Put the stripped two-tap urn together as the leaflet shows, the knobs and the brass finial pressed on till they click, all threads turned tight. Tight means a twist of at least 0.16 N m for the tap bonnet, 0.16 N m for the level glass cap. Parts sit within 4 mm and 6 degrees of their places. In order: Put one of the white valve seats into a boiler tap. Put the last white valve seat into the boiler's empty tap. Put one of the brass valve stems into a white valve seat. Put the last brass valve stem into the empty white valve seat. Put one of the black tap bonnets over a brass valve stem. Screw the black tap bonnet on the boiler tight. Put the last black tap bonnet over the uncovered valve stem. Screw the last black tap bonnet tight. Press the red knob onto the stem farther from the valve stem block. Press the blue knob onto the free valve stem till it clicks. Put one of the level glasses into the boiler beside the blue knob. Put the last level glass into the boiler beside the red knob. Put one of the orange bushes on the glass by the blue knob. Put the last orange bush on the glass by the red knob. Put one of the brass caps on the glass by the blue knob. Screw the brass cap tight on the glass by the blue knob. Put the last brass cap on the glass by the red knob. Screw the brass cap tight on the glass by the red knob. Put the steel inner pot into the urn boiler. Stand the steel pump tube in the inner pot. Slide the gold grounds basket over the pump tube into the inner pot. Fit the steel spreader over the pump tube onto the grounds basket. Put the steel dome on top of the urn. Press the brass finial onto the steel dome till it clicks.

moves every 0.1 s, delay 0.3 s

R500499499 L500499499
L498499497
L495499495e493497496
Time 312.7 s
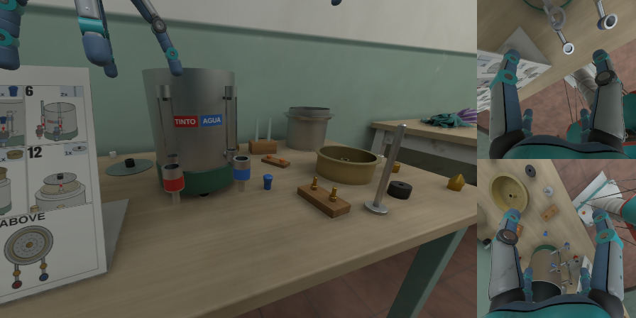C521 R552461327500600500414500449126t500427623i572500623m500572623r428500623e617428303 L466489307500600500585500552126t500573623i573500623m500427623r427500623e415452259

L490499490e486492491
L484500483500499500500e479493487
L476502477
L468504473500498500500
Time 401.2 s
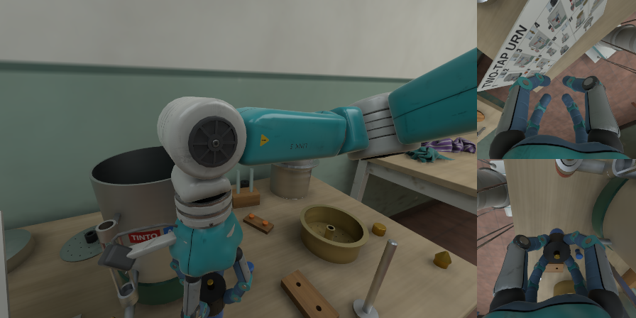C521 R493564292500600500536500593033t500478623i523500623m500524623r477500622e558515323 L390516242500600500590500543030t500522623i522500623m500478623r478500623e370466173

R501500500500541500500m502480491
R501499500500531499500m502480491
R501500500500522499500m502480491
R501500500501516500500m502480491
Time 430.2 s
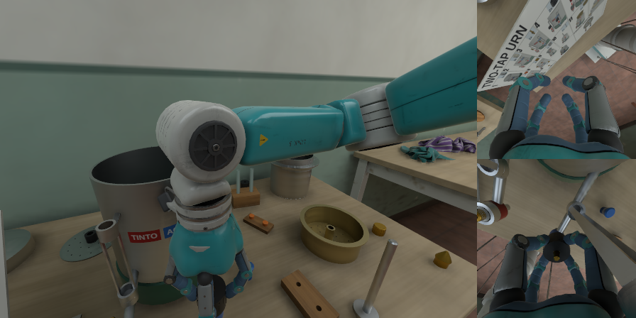C521 R493564292500600500600500507034t500477623i523500623m500524623r477500623e557511325 L390516242500600500590500543030t500522623i522500623m500478623r478500623e370466172

Rt500500499i499500500m500499500r501500500
Rt500498500i501500500m500501500r499500500
Rt500498500i503500500m500502500r498500500
Rt500497500i503500499m500503499r497500499
hold
R501499499i502500500
Rm500501500r498500500
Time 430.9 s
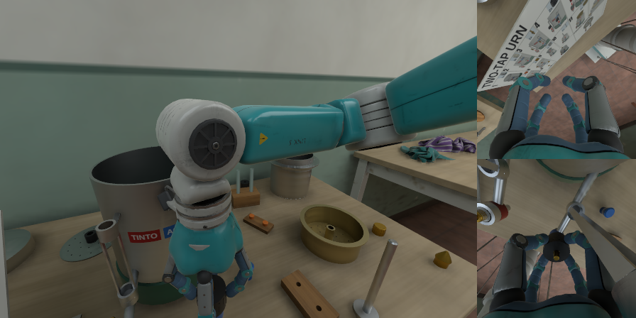C521 R493564293500600500600500507038t500475623i525500623m500526623r474500624e557511325 L390516242500600500590500543030t500522623i522500623m500478623r478500623e370466172

R501499499500496500500t500499500
R501499499500490500500i501500500
R500499499500480500500
R500499499500468500500m500501500
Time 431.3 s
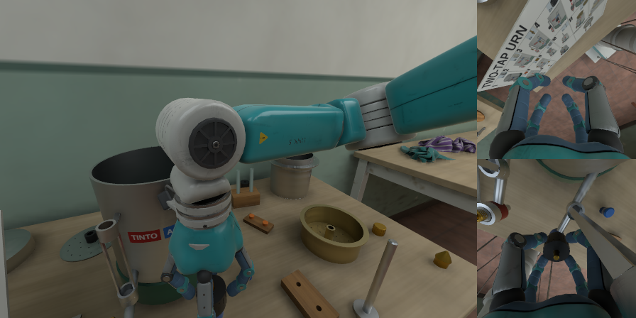C521 R493564293500600500600500508043t500472623i528500623m500528622r472500623e557511325 L390516242500600500590500543030t500522623i522500623m500478623r478500623e370466172

R500499500500457500500i502500501m500501501
R501499500500448500500
R500498500500444501500
R500499499499442500500
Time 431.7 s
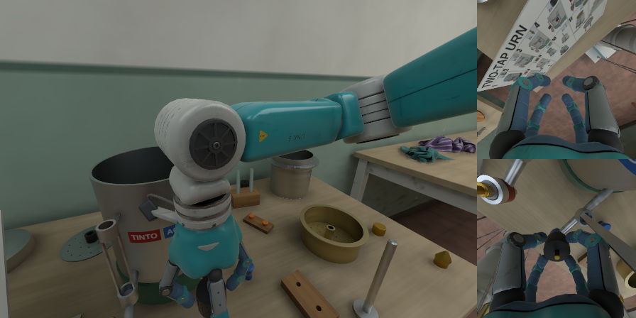C521 R493564292501600500590499544044t500471623i528500623m500528622r471500623e556508326 L390516242500600500590500543030t500522623i522500623m500478623r478500623e370466173

R500499499499442500500
R500499500500442501500
R501498499500442501500
R501498499500442500500
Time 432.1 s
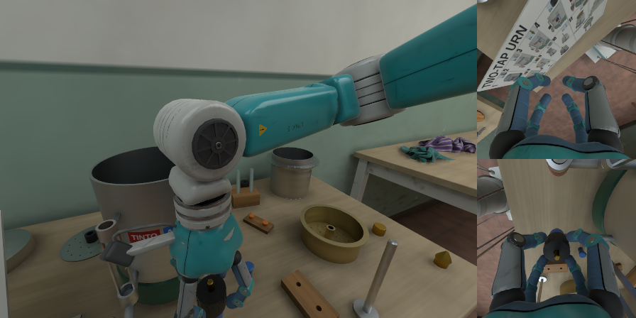C521 R493564292501600500526500597045t500471623i529500623m500529623r471500623e554501329 L390516242500600500590500543030t500522623i522500623m500478623r478500623e370466172

R500499500500443500500
R500499500500443500500
R501499500500442500500
R501499499500441500500
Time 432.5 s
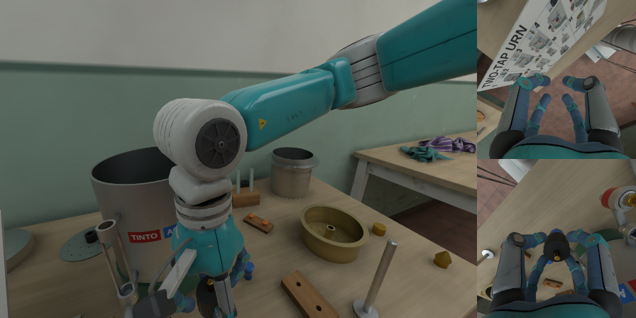C521 R493564292500600500442500581044t500471623i529500624m500529623r471500623e552494330 L390516242500600500590500543030t500522623i522500623m500478623r478500623e370466172

R501498499500449500500
R500498499500463500500
R500499500500475500500
R500499500500484500500
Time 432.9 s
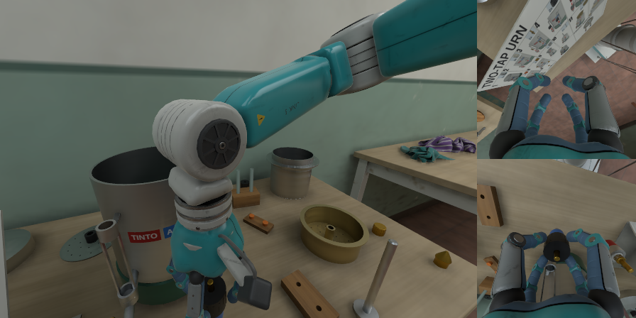C521 R493564292500600500400500508044t500471623i529500624m500529623r471500623e550488331 L390516242500600500590500543030t500522623i522500623m500478623r478500623e370466172

R500499500500491500500
R500499500500496500500
hold
hold
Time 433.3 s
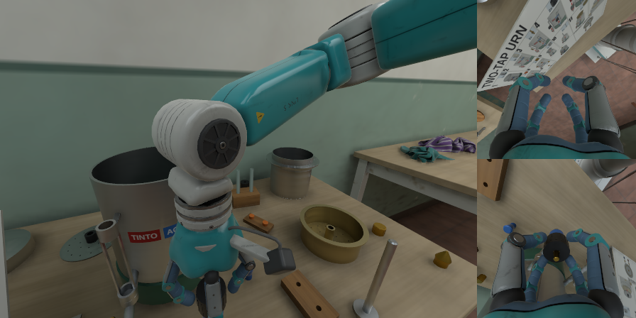C521 R493564292500600500404500473044t500471623i529500624m500529623r472500623e548485331 L390516242500600500590500543030t500522623i522500623m500478623r478500623e370466173

Rt500504501i494500500m500495500r504500501
Rr504500500
Rt500504501i494500500m500494500r505500500
Rt500506500i499500500m500499500r506500500
Rt500506498i491500497m500492497r508500497
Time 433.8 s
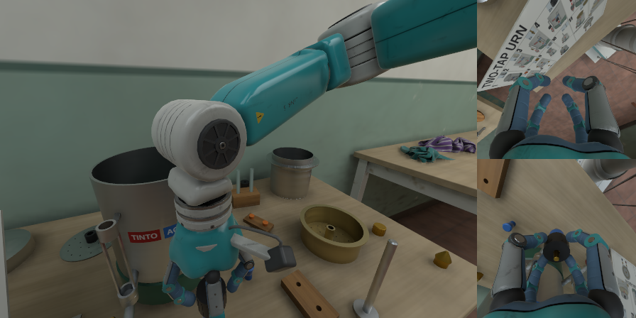C521 R493564293500600500404501472040t500473623i527500624m500527623r473500624e548485331 L390516242500600500590500543030t500522623i522500623m500478623r478500623e370466172

Rt500510495i484500493m500484493r515500493
Ri483500493r515500493
hold
Ri485500494
hold
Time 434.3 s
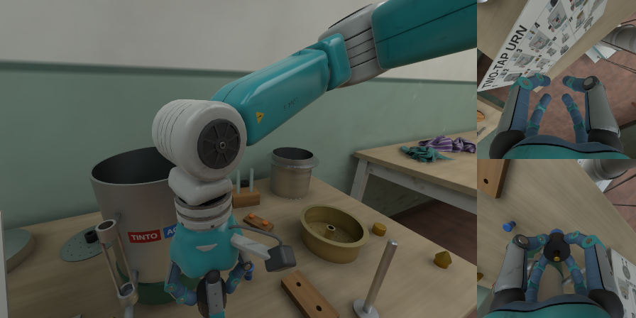C521 R493564293501600500404501472035t500476623i524500623m500525623r476500623e548485331 L390516242500600500590500543030t500522623i522500623m500478623r478500623e370466172

R500498499500506500500
R500498499500516500500
R500498499500528500500
R500498499500539500500
R500498499500544500500
R500498499500546500500
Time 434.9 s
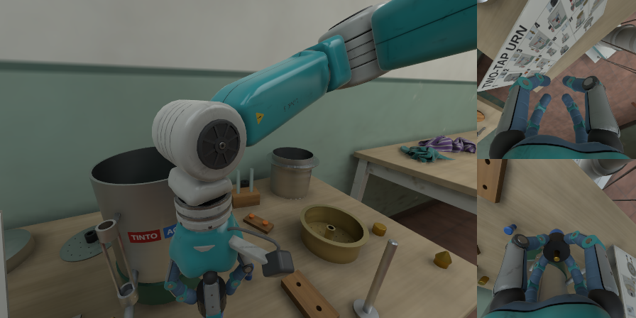C521 R493564292500600500402500482035t500476623i524500623m500525623r476500623e549485331 L390516242500600500590500543030t500522623i522500623m500478623r478500623e370466172

R500498499500547500500
R500498499500547500500
R500497500500547500500
R500497500500546500500
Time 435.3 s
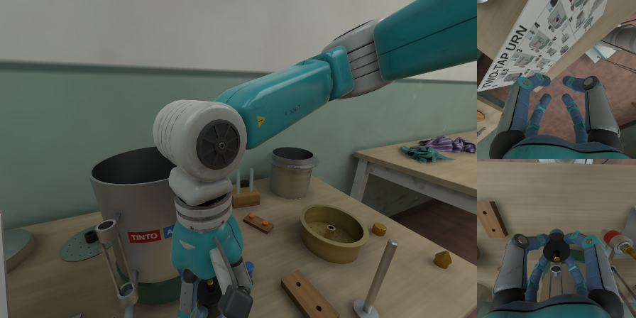C521 R493564292500600500411500545035t500476623i524500623m500525623r476500623e551490331 L390516242500600500590500543030t500522623i522500623m500478623r478500623e370466172

R500498499501546499500
R500497499501547499500
R500497500500547500500
R500497500500546500500
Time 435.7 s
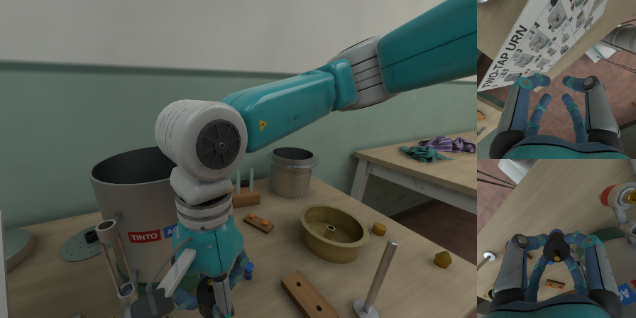C521 R493564292500600499462500592035t500476623i524500623m500525623r476500623e553495330 L390516242500600500590500543030t500522623i522500623m500478623r478500623e370466172

R500497500500544500500
R500497500500539500500
R501497499500530500500
R501497499500522500500
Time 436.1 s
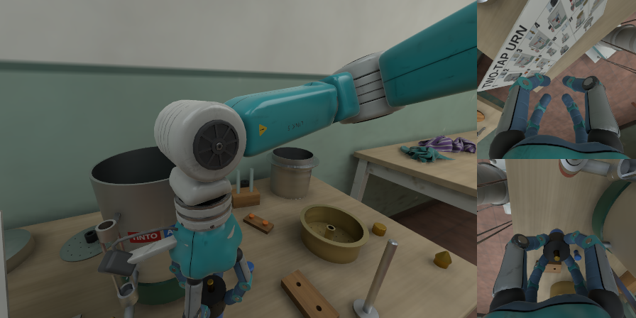C521 R493564292500600500532500595035t500476623i524500623m500525623r476500623e554500329 L390516242500600500590500543030t500522623i522500623m500478623r478500623e370466172

R500497499500516500500t500510496i484501493m500485494r515501494
R500497499500513500500t500512495i482501492m500483493r517501493
R501497499500511500500t500513494i480501491m500481491r519501491
R501497499500510500500t500513494m500480491r520501491
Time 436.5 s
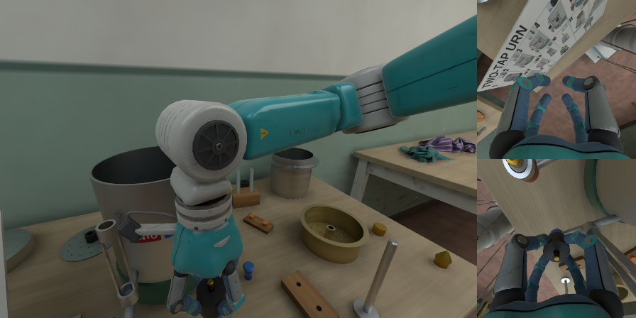C521 R493564292500600500571500570035t500476623i524500623m500524623r476500623e556504328 L390516242500600500590500543030t500522623i522500623m500478623r478500623e370466172

R500497499500508500500i480501491r520501491
R500497499500506500500i480501491r520501491
R501497499500504500500
R501497499500504500500
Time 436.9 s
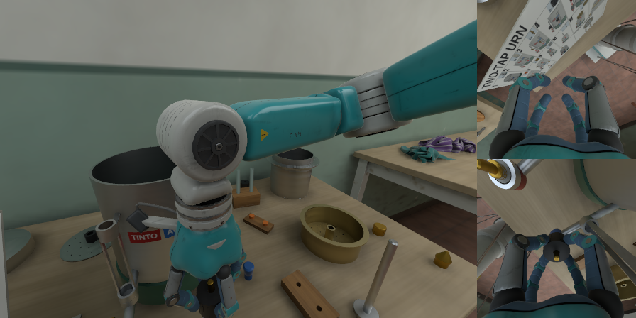C521 R493564292500600500582500557034t500477623i524500623m500524623r476500623e556506327 L390516242500600500590500543030t500522623i522500623m500478623r478500623e370466172

R500497499500505500500
R500497499500505500500
R501497499500505500500
R501497499500505500500
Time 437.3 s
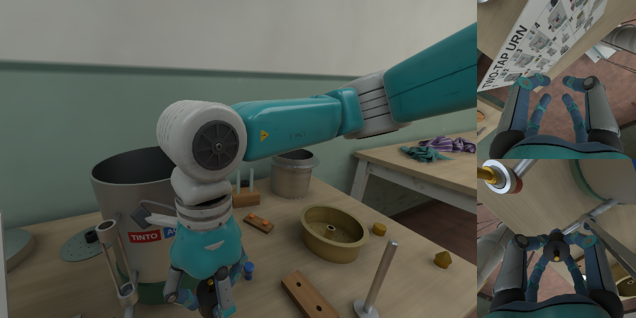C521 R493564292500600500586500551034t500477623i524500623m500524623r476500623e557506327 L390516242500600500590500543030t500522623i522500623m500478623r478500623e370466172

R500497499500504500500
R500497499500504500500
R500497499500505500500
R500497499500505500500
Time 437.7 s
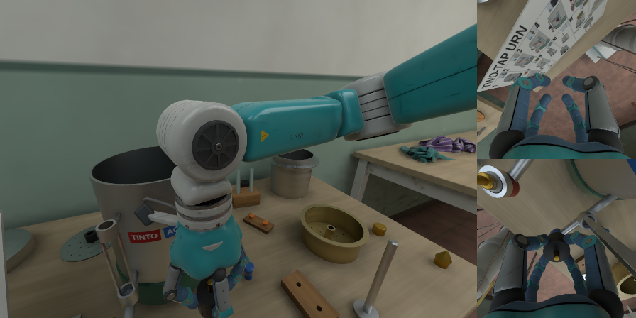C521 R493564292500600500589500545034t500477623i524500623m500524623r476500623e557507327 L390516242500600500590500543030t500522623i522500623m500478623r478500623e370466172

R501497499500505500500
R501497499500505500500
R500497499500505500500
R500497499500505500500
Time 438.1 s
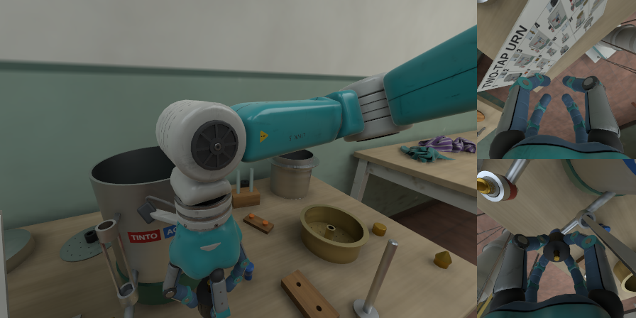C521 R493564292500600500592500540034t500477623i523500623m500524623r476500623e557507326 L390516242500600500590500543030t500522623i522500623m500478623r478500623e370466172

R501497499500505500500
R501497499500505500500
R500497499500505500500
R500497499500505500500
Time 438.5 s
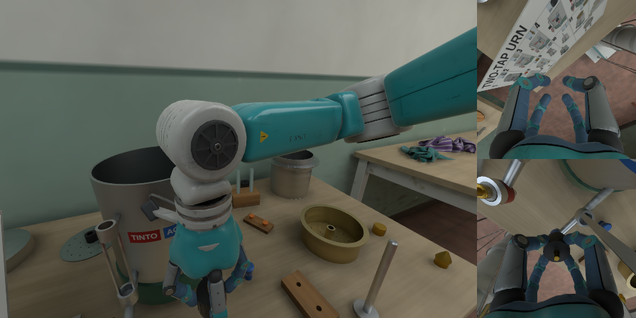C521 R493564292500600500594500534034t500477623i523500623m500524623r476500623e557508326 L390516242500600500590500543030t500522623i522500623m500478623r478500623e370466172

R500497499500505500500
R500497499500505500500
R500499499500499500500
hold
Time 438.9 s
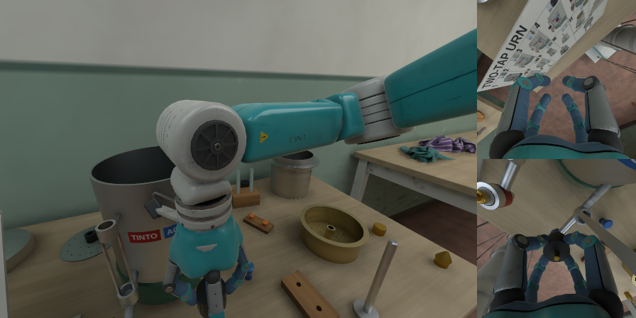C521 R493564292500600500596500529034t500477623i523500623m500524623r477500623e557508326 L390516242500600500590500543030t500522623i522500623m500478623r478500623e370466172

hold
hold
hold
R500498499500503500500t500512495i480501490r519501491
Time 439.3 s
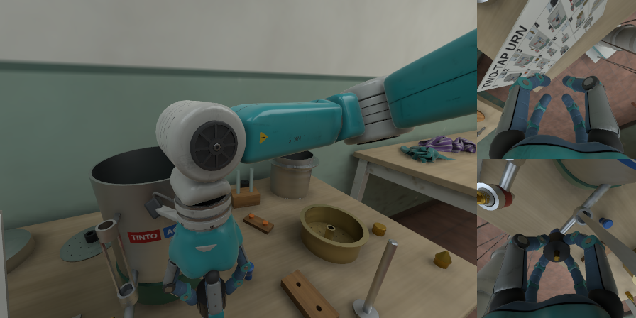C521 R493564292500600500596500529034t500477622i523500623m500524623r477500623e557508326 L390516242500600500590500543030t500522623i522500623m500478623r478500623e370466172

R500498499500506500500i480501490r519501491
R500498499500507500500i480501491r519501491
R500498499500506500500i480501491r519501491
R500499499500499500500i480501491r519501491
Ri480501491r519501491
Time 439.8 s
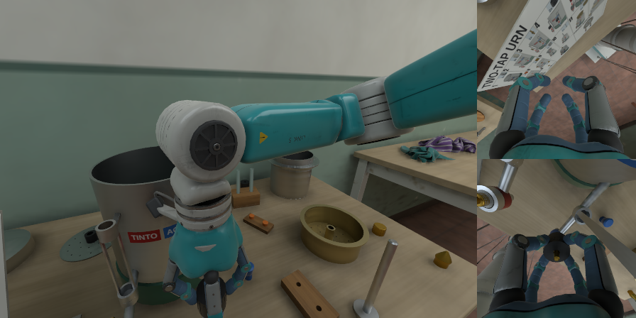C521 R493564292500600500597500524034t500477622i523500623m500524623r477500623e557509326 L390516242500600500590500543030t500522623i522500623m500478623r478500623e370466172

Ri480501491r519501491
Ri480501491r519501491
Ri480501491r519501491
Rt500509497i485501494m500485494r515501494
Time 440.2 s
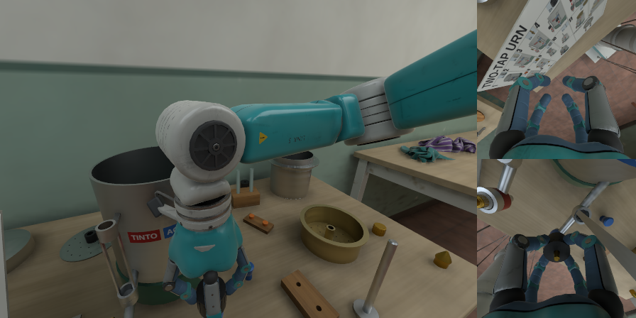C521 R493564292500600500597500525034t500477622i523500623m500524623r477500623e557509326 L390516242500600500590500543030t500522623i522500623m500478623r478500623e370466172

Rt500503499i495500498m500495498r505500498
Rt500499500i501500500m500501500r499500500
Rt500498500i502500500m500502500r498500500
Rt500497500i503500500m500503500r497500500
Rt500497500r497500500
hold
Ri502500500m500501500r498500500
Rt500499500
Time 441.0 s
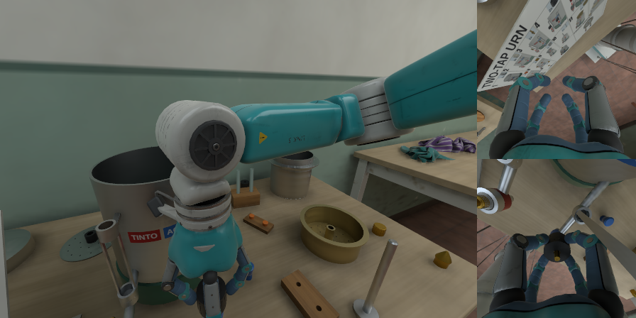C521 R493564292500600499597500524040t500474623i526500623m500527623r474500623e557509326 L390516242500600500590500543030t500522623i522500623m500478623r478500623e370466172

hold
Ri502500500
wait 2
R501494500i502500500
R501489500
R501484500i502500500
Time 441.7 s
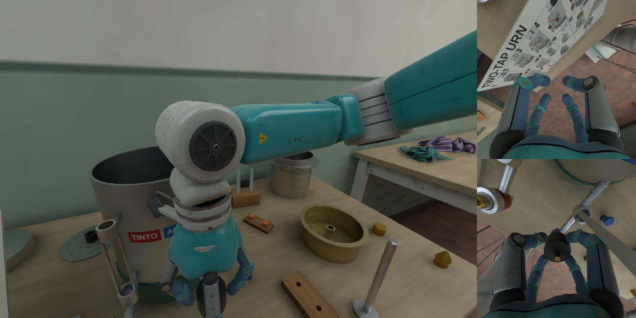C521 R493565292500600499597500524043t500472623i528500623m500528623r471500623e557509326 L390516242500600500590500543030t500522623i522500623m500478623r478500623e370466172

R502480500
R508480499
R516481498
R523480500
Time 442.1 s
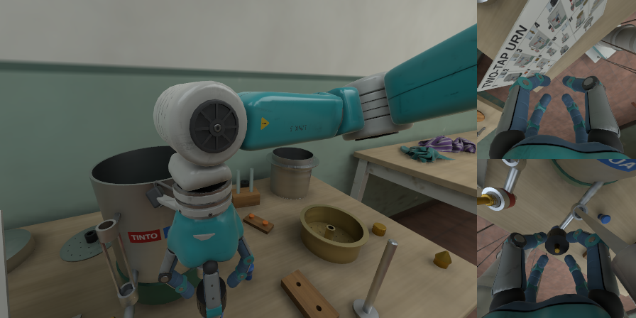C521 R494560292500600500597500524043t500472623i528500623m500528623r471500623e557507327 L390516242500600500590500543030t500522623i522500623m500478623r478500623e370466172

R527478504t500499500i499500500
R528475510m500501500
R526472516500501500500
R522469522
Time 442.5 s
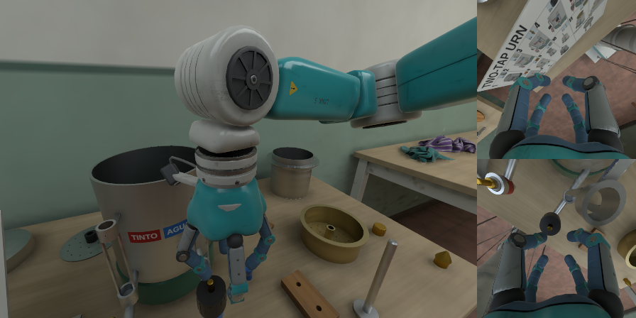C521 R501551293500600500597500524043t500472623i530500623m500528623r471500623e562502329 L390516242500600500590500543030t500522623i522500623m500478623r478500623e370466172

R518466526
R514465530
R511466533500501500500
R508469531
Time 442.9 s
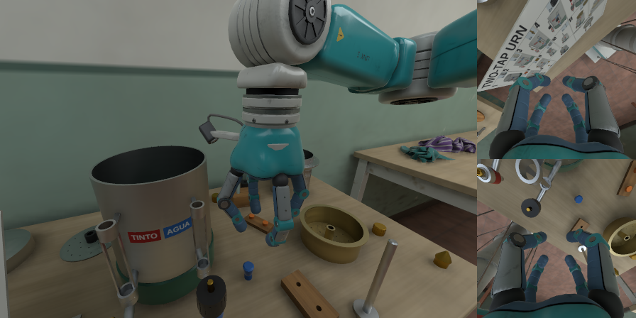C521 R512538301500600500597500523045t500471623i529500623m500529623r471500623e575493331 L390516242500600500590500543030t500522623i522500623m500478623r478500623e370466172

R505473527
R502479523
R501484518
R501489512
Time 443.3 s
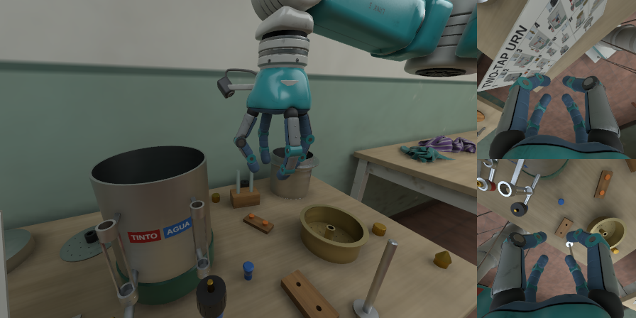C521 R516524315499600499598501522045t500471623i529500623m500529623r471500623e585482331 L390516242500600500590500543030t500522623i522500623m500478623r478500623e370466172

R500493508501500500500
hold
hold
hold
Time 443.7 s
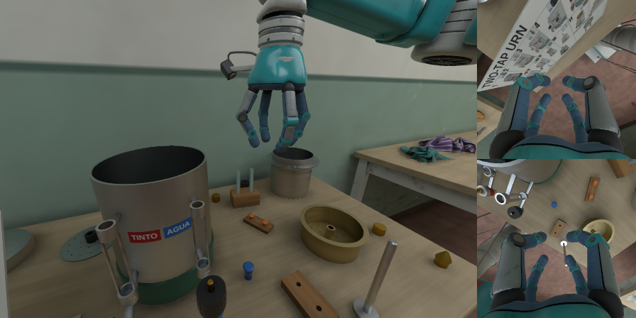C521 R517518322500600499598500522045t500471623i529500623m500529623r471500623e587478331 L390516242500600500590500543030t500522623i522500623m500478623r478500623e370466172

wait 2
B500500504
B500500510
B499500519
B499501528
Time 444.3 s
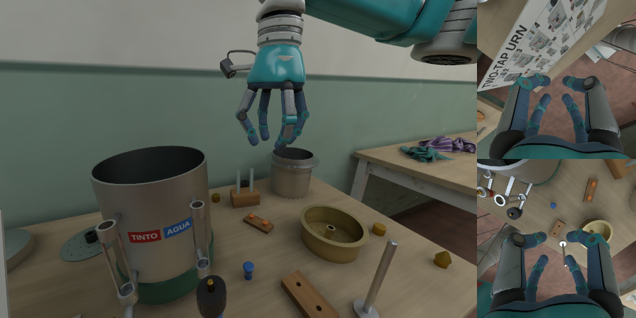C521 R516518322500600500598500522045t500471623i529500623m500529623r471500623e587477331 L390516242500600500590500543030t500522623i522500623m500478623r478500623e370466172

L501498497 B499501535
B498502540
R499499501 B498503547
L500499499 B498505554
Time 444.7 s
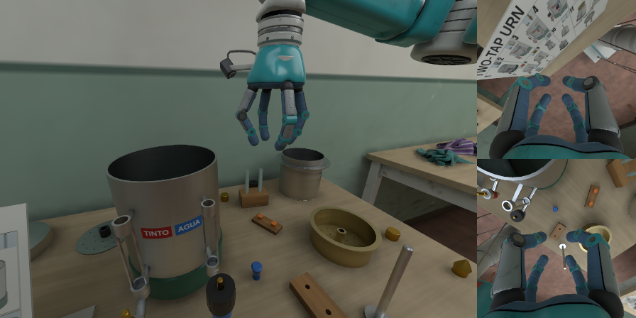C521 R512516323500600500597500523045t500471623i529500623m500529623r471500623e584475331 L387514241500600500590500544030t500522623i522500623m500478623r478500623e367464173

B498506558
B497508565
B498509570
R500499499 B498511577
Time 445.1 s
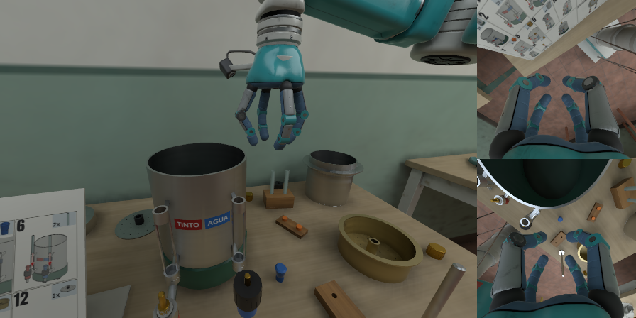C521 R512519324500600500597500524045t500471623i529500623m500529623r471500623e584478332 L387517240500600500589500545030t500522623i522500623m500478623r478500623e367467174

L499499499 B499514578
B500516583
L500499499 B500518585
R499499500 B500520582
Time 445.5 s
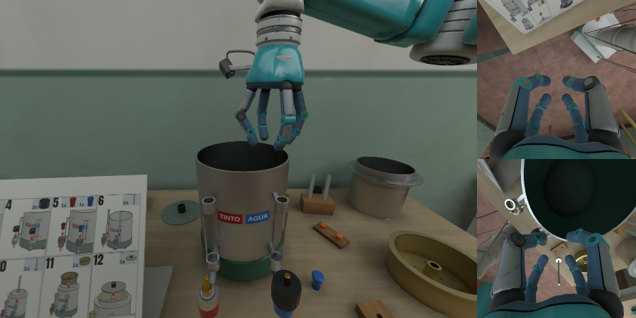C521 R507519326500600500597500525045t500471623i529500623m500529623r471500623e580478336 L383517241500600500589500546030t500522623i522500623m500478623r478500623e365467175

B500523583
B500525578
B499528575
B498530575
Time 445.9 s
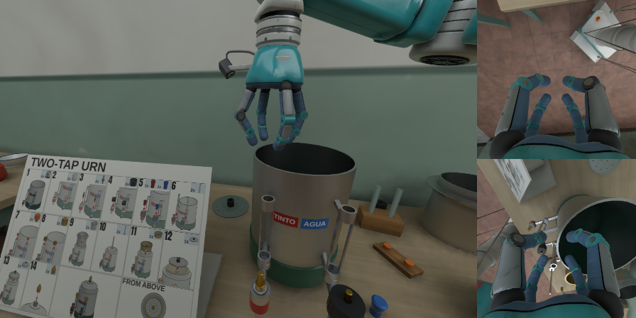C521 R508517322500600500597500525045t500471623i529500623m500529623r471500623e583476330 L385514236500600500589500546030t500522623i522500623m500478623r478500623e366464171

B498532573
B499535572
B498537567
B498539558
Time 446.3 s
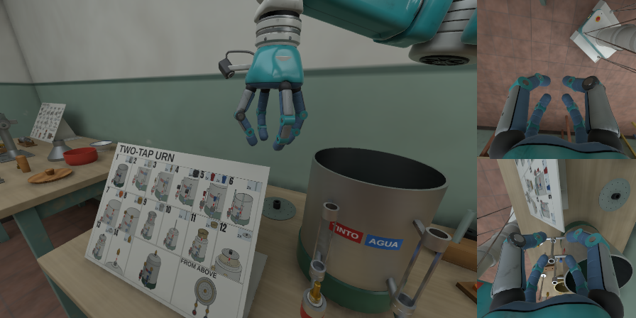C520 R510517322500600500597500524045t500471623i529500623m500529623r471500623e584476330 L386515237500600500589500545030t500522623i522500623m500478623r478500623e367465171

B497542557
B497544551
R500499500 L499500501 B497546545
B497548541
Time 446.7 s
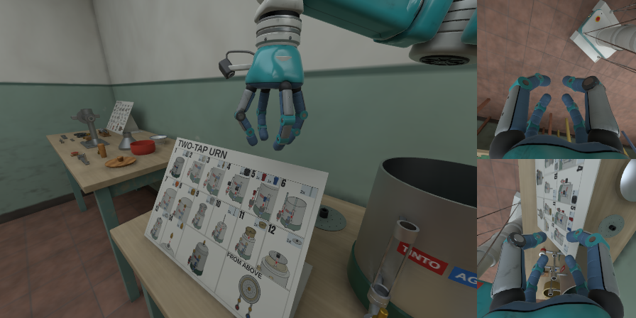C521 R511516327500600500597500524045t500471623i529500623m500529623r471500623e584475335 L386514243500600500589500545030t500522623i522500623m500478623r478500623e366464177

B497550530
B496552522
B496553516
L501498500 B495553517
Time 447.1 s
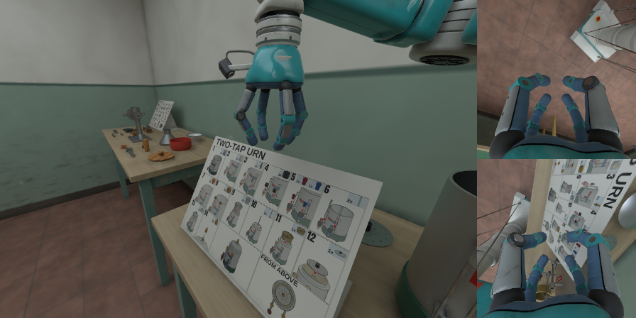C521 R514517326500600500597500523045t500471623i529500623m500529623r471500623e586476335 L388515244500600500590500544030t500522623i522500623m500478623r478500623e370465175

B496554509
R501499499 B494555504
B486555495
B471554509
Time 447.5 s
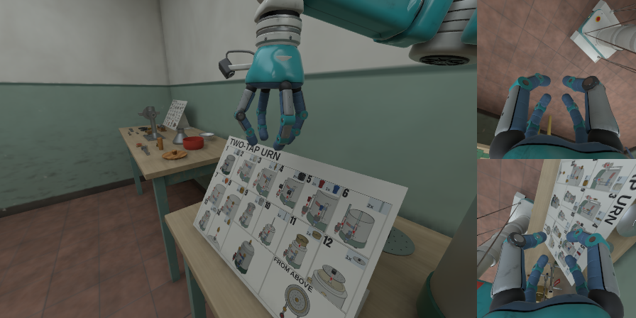C521 R514519323500600500598500522045t500471623i529500623m500529623r471500623e585478331 L387517242500600500590500543030t500522623i522500623m500478623r478500623e367467173

B458551526
B448549526
B441548526
B436547525
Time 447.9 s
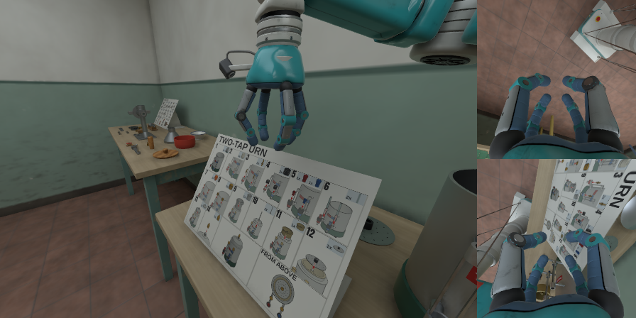C521 R516517319500600500598500521045t500471623i529500623m500529623r471500623e586476328 L389514239500600500591500543030t500522623i522500623m500478623r478500623e368464170

L501499499 B435546525
B439545525
B445544525
B454544525
